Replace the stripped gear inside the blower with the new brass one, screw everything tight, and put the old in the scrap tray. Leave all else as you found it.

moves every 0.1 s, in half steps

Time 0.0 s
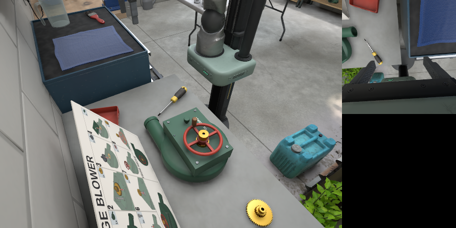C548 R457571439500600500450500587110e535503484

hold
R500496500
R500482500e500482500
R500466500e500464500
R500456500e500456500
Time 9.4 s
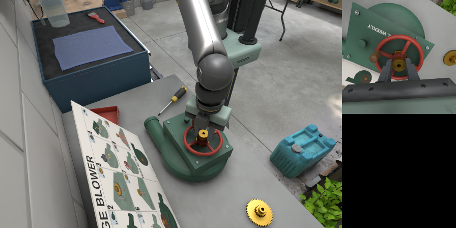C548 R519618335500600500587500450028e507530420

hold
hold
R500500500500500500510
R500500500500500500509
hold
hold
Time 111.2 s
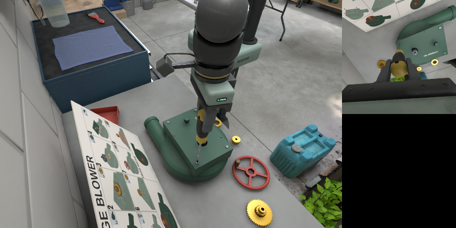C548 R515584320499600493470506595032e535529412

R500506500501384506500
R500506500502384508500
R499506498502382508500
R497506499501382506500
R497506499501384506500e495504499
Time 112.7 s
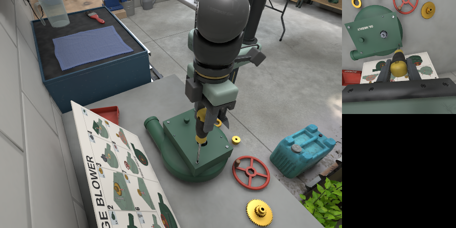C548 R514584320498600494547495412032e527530413

R500506500500432504500
R500506500501476502500
hold
hold
R500502500
R500498500
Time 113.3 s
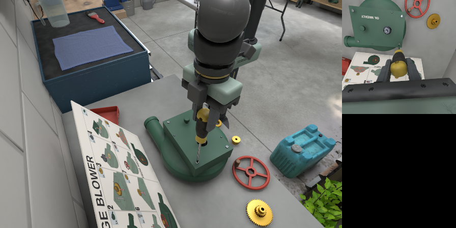C548 R514584320498600494563496423032e526530413

R500494500
R500492500500508500500
R500494500500548496500
R500498500499592494500
R498500501499612494500
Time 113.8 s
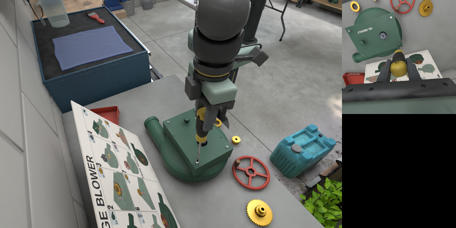C548 R514583320498600494520494402032e527530413

R501498502499614494500
R501500502500614493500
R501500502500614493500
R500500500499614494500
R500498500499614494500
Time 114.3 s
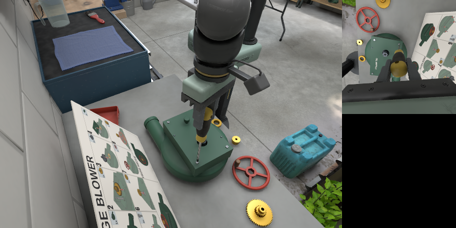C548 R514583320499600495421496439032e530530412

R500500500499614494500
R500502500499614494500
R503500501498614492500
R500498500498614492500
R500500500499614494500
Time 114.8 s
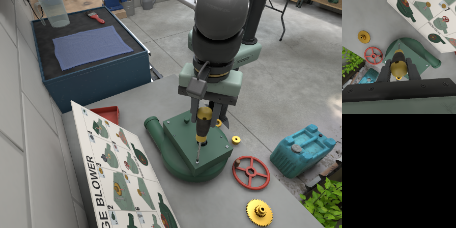C548 R514583320499600494410502543032e532530412

R502500499500614493500
R502500499498614492500
R498500501499614494500
R500498500499614494500
R501500497498616492500
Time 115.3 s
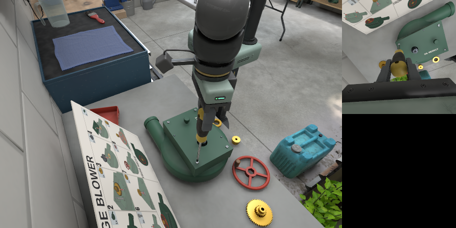C548 R515583320499600494498506600032e535530412

R500500500498616492500
R500498500499614494500
R500500500499614494500
R499502498499606494500
R500502500500564496500
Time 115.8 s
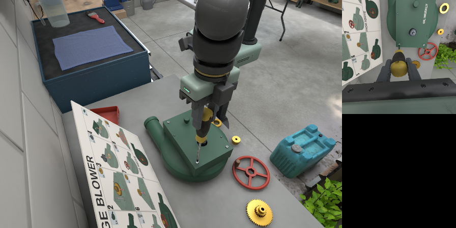C548 R514583320499600493585504553032e538530411

R502506499499522498500
R500508500500504500500
R500506500500492500500
R500506500501452502500
R500506500500408504500
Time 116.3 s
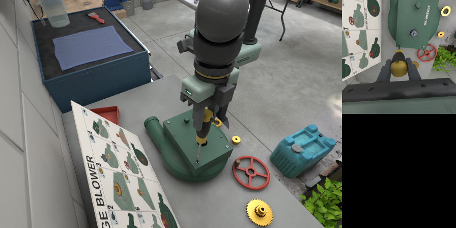C548 R514584320499600493572506569032e538530411

R500506500501390506500e497502499
R500506500501386506500
R500506500502386508500
R500506500501386506500
R497506499501386506500
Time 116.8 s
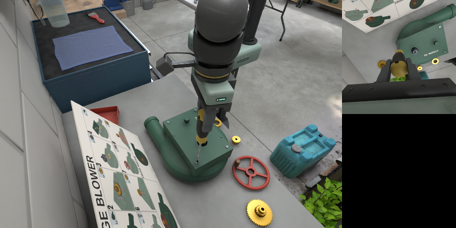C548 R515584320499600493472506596032e536530412

R500506500501386506500
R500506500502386508500
R500506500502384508500
R497506499501384506500
R497506499501394506500
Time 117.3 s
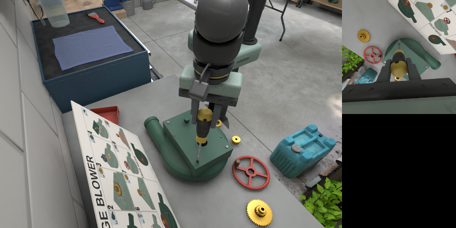C548 R514584320499600494402501520032e532530412

R499506498502434503500
hold
R500506500500496500500
hold
hold
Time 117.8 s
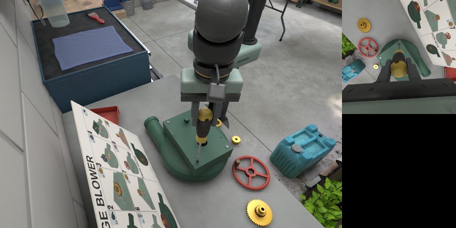C548 R514584320499600494400499502032e532530412

R500502500
R500494500
R501480502502506499500
R505470504502518499500
R517474509501550497500
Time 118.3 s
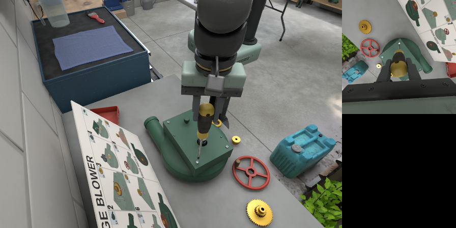C548 R515580321499600495401500514032e532530412

R529482513500580496500
R534484515501592495500
R532486514501598495500
R532490514502600496500
R534490515502598496500
